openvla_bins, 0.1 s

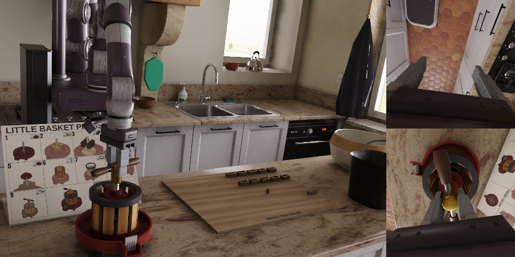R -210 112 1083, -10 96 26, -78 -24 58, 30. L -514 -309 2013, -10 96 26, -49 -27 83, 94. Base. Camera 623, 10 -96 -26

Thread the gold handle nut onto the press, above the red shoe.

128 129 128 128 128 128 0 128 128 128 128 128 128 255 128 128 128
